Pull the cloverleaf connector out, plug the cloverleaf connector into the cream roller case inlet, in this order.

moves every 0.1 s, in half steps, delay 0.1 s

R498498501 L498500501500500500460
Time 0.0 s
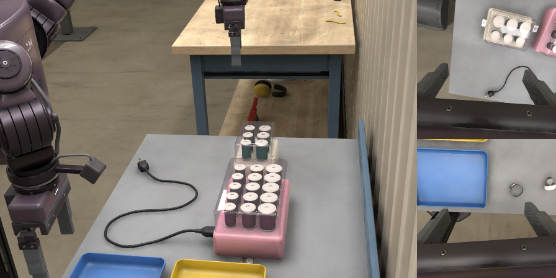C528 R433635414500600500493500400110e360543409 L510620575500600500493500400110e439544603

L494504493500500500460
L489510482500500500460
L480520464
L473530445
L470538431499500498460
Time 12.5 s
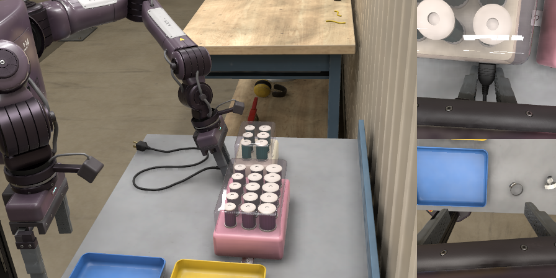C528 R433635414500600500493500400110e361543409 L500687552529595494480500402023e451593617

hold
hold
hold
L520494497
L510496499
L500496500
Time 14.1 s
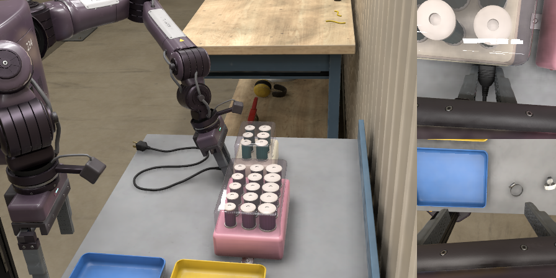C528 R433635414500600500493500400110e360543409 L500687552533594494481500402034e449593619

L483466505
L473446507
L463430510e486466516
L459420509
L459420509
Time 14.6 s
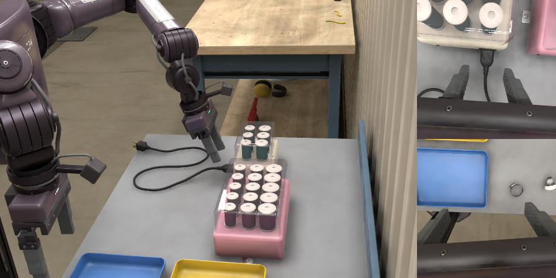C528 R433635414500600500493500400110e361543409 L493671553533594493481500402050e445586624

L467436509
L479458506
L488480503
hold
L498498501
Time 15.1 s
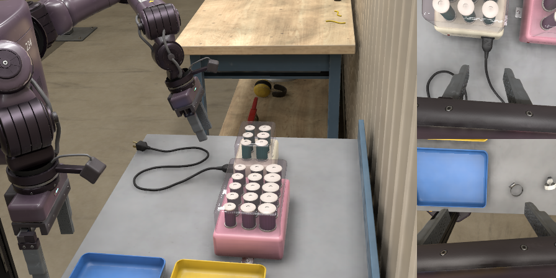C528 R434635414500600500493500400110e361543409 L488661554533594494481500402050e442582627

hold
hold
hold
hold
hold
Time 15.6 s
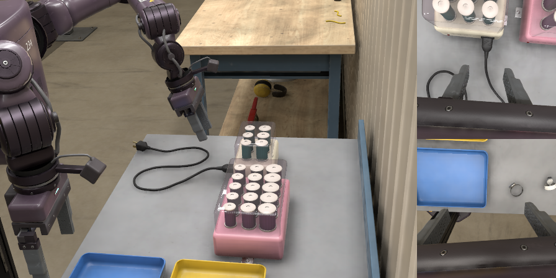C528 R433635414500600500493500400110e361543409 L488661554533594494481500402050e442582627

hold
hold
hold
hold
hold
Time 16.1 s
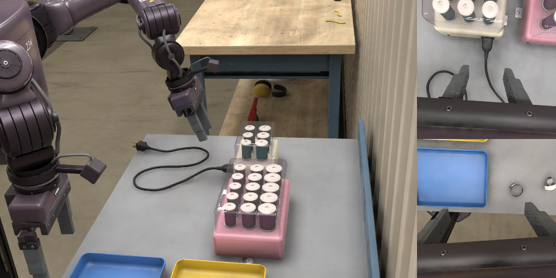C528 R433635414500600500493500400110e361543409 L488661554533594494481500402050e442582627

done
